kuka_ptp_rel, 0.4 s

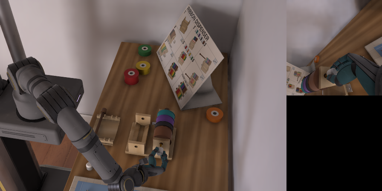R joints 44 67 14 79 61 66 -16, 532 -70 79, 1 100 0, 76 -1 -65, 15, tips 13 27 104, 17 55 105, 3 55 105. Torso joints 574. Base. Camera 599 -746 1024, -13 70 -70, 98 18 0

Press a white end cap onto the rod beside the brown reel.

PTP_REL {A1 -0.13, A2 -0.78, A3 0.60, A4 1.80, A5 0.75, A6 -1.42, A7 -1.19}
GRIP(0.8)
